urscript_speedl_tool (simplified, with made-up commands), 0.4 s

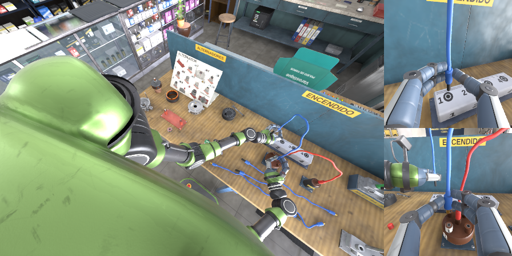R 482 707 190, 54 5 84, 84 -8 -54, 9, tips 0 -14 145, 12 13 146, -12 12 146. L 530 698 372, 82 18 54, 54 7 -84, 6, tips 0 14 143, 12 -8 145, -12 -10 146. Base. Camera 873, 0 88 48, 100 0 0

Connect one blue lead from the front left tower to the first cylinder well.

right: speedl(in_tool([-0.070, -0.004, 0.003, 0.00, 0.00, 0.00]), a=5)
right: rq_move(255)
right: set_thumb([0.000, 0.000, 0.000])
right: set_index([0.000, 0.000, 0.000])
right: set_middle([0.000, 0.000, 0.000])
left: speedl(in_tool([-0.069, 0.007, 0.013, 0.00, 0.00, 0.00]), a=5)
left: rq_move(255)
left: set_thumb([0.000, 0.000, 0.000])
left: set_index([0.000, 0.000, 0.000])
left: set_middle([0.000, 0.000, 0.000])
set_base([0.000, 0.000, 0.000])
